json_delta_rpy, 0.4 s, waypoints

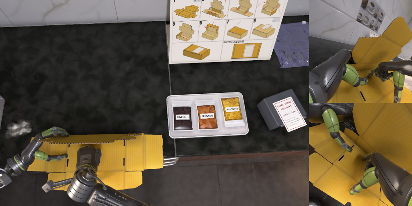R 498 59 866, -7 1 -100, 97 23 -6, 72, tips 15 -12 123, 16 106 123, 6 43 74, -10 40 66, -21 39 60. L 546 142 912, 16 -90 -39, -94 -3 -33, 57, tips 15 -11 124, 21 -83 125, 4 -83 126, -13 -84 122, -28 -85 109. Base. Camera 404 -177 1842, 33 2 -94, 9 -100 1

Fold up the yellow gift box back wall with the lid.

{"right": {"position": {"x": -2.3, "y": -5.7, "z": -15.1}, "rotation": {"roll": -1.7, "pitch": 3.1, "yaw": -0.9}, "grip": 0.60, "thumb": {"thumb_x": 0.0, "thumb_y": 0.0, "thumb_z": 0.2}, "index": {"index_x": -1.5, "index_y": -15.5, "index_z": 3.7}, "middle": {"middle_x": -0.6, "middle_y": -0.2, "middle_z": 0.5}, "ring": {"ring_x": -0.1, "ring_y": 0.4, "ring_z": 0.0}, "little": {"little_x": 0.3, "little_y": -0.8, "little_z": 0.3}}, "left": {"position": {"x": -11.1, "y": -0.7, "z": -13.6}, "rotation": {"roll": 3.9, "pitch": -10.1, "yaw": -4.0}, "grip": 0.56, "thumb": {"thumb_x": 0.1, "thumb_y": 0.1, "thumb_z": 0.0}, "index": {"index_x": -0.1, "index_y": 4.1, "index_z": -0.1}, "middle": {"middle_x": -0.4, "middle_y": 2.1, "middle_z": -1.1}, "ring": {"ring_x": 0.0, "ring_y": 0.3, "ring_z": -0.5}, "little": {"little_x": 0.2, "little_y": 0.2, "little_z": 0.1}}, "base": {"forward": -0.2, "left": 0.3, "turn_left": -0.1}}
